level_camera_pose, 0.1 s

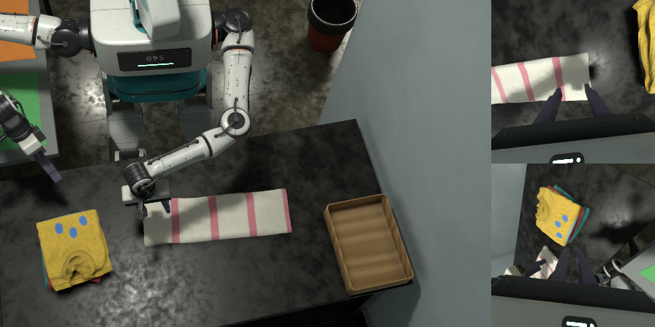R -423 1712 753, 39 86 -33, -51 50 70, 20. L -133 1801 688, 14 99 3, -98 14 -13, 57. Base. Camera 1882, 7 90 43, 100 -7 0
R394928438539586467449550570020 L467950422514599503402514487057 B500500500

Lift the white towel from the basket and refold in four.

L463954420513599502402513487057
